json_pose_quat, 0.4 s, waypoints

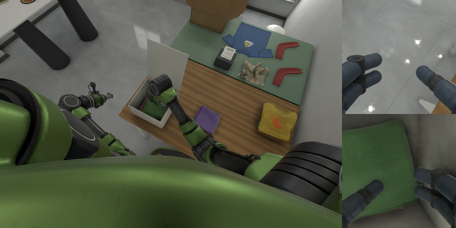R 409 123 93, -6 -19 -98, -33 -92 20, 35, tips 0 -27 145, 12 25 146, -12 25 146. L 409 458 134, 63 27 -73, 22 -96 -17, 40, tips 0 29 146, 12 -28 146, -12 -28 147. Base. Camera 87 10 821, 35 5 -93, 15 -99 0
{"right": {"position": [0.409, 0.123, 0.093], "rotation": [0.101, 0.981, -0.168, -0.016], "gripper": 0.035, "thumb": [0.000, -0.027, 0.145], "index": [0.012, 0.025, 0.146], "middle": [-0.012, 0.025, 0.146]}, "left": {"position": [0.409, 0.458, 0.134], "rotation": [0.119, -0.927, -0.074, -0.348], "gripper": 0.040, "thumb": [0.000, 0.029, 0.146], "index": [0.012, -0.028, 0.146], "middle": [-0.012, -0.028, 0.147]}, "base": [0.000, 0.000, 0.000]}

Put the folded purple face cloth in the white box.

{"right": {"position": [0.408, 0.111, 0.143], "rotation": [0.062, 0.984, -0.169, -0.006], "gripper": 0.037, "thumb": [0.000, -0.028, 0.145], "index": [0.012, 0.026, 0.146], "middle": [-0.012, 0.026, 0.146]}, "left": {"position": [0.409, 0.458, 0.135], "rotation": [0.120, -0.927, -0.073, -0.348]}}
